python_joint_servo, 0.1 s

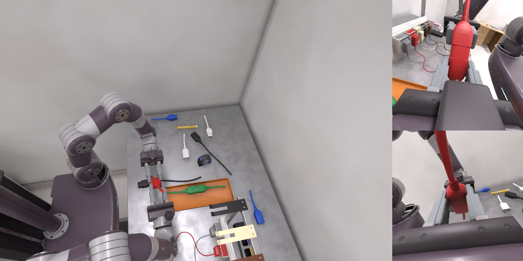R joints -6 -4 71 92 -85 -93 -152, 326 64 1066, -4 100 9, 99 6 -14, 34. L joints 30 11 50 105 -118 -91 20, 318 110 1027, 5 -99 -9, -99 -6 14, 34. Torso joints 677. Base. Camera 364 -268 1905, 16 56 -82, 98 -19 6
right.servo_j([-0.110, -0.071, 1.247, 1.606, -1.478, -1.631, -2.646])
right.gripper.move(0.034)
left.servo_j([0.525, 0.189, 0.878, 1.829, -2.057, -1.594, 0.354])
left.gripper.move(0.034)
torso.move(0.677)
base.move(0.000, 0.000, 0.000)

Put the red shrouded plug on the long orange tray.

right.servo_j([-0.113, -0.085, 1.239, 1.617, -1.482, -1.610, -2.633])
right.gripper.move(0.000)
left.servo_j([0.512, 0.190, 0.880, 1.832, -2.037, -1.618, 0.347])
left.gripper.move(0.000)
